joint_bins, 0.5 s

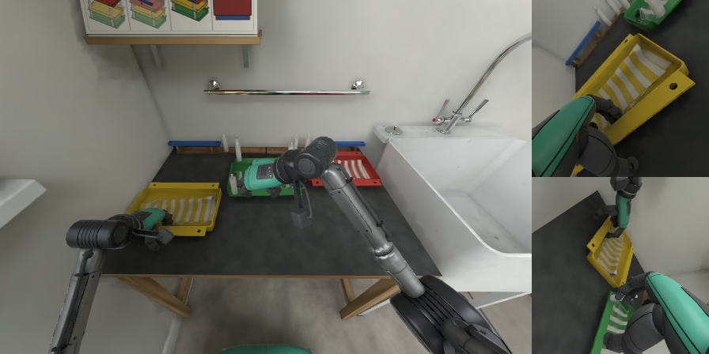R joints 41 15 -34 117 40 -85 -41, 492 13 147, 43 -4 -90, 11 99 1, 51, tips 15 14 125, 23 79 125, 7 80 125, -10 40 66, -21 39 60. L joints -3 13 10 129 11 -80 -4, 435 309 22, 0 14 -99, -100 1 0, 56, tips 15 -11 125, 23 -82 125, 7 -82 126, -10 -41 66, -22 -39 60. Torso joints 199. Base. Head 0 33. Camera 167 0 511, 73 0 -69, 0 -100 0

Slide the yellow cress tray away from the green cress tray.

128 128 128 128 128 128 128 136 128 128 128 128 128 128 128 128 128 128 128 128 128 128 128 128 128 128 128 128 128 128 146 128 128 128 129 128 128 127 129 128 128 128 128 128 128 128 128 119 128 128 128 128
